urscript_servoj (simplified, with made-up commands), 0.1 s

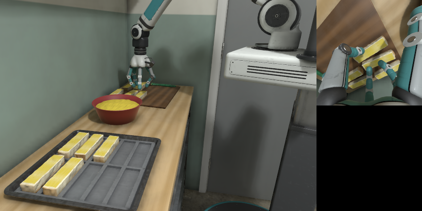R joints 2 48 92 1 41 -18, 641 -17 906, 0 1 -100, 96 28 0, 50, tips 0 -32 146, 113 -37 129, 19 27 146, -19 27 147, -113 -37 129. Torso joints 764. Base. Camera -24 902 1205, 49 -80 -34, -85 -52 2
servoj([0.0317, 0.8309, 1.6006, 0.0088, 0.7133, -0.3179])
rq_move(175)
set_thumb([0.000, -0.032, 0.146])
set_index([0.113, -0.037, 0.129])
set_middle([0.019, 0.027, 0.146])
set_ring([-0.019, 0.027, 0.147])
set_little([-0.113, -0.037, 0.129])
set_torso([0.764])
set_base([0.000, 0.000, 0.0000])

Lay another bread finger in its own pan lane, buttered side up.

servoj([0.0328, 0.8624, 1.5886, -0.0003, 0.6930, -0.3086])
set_thumb([0.000, -0.033, 0.146])
set_index([0.112, -0.036, 0.129])
set_base([0.000, 0.000, -0.0003])
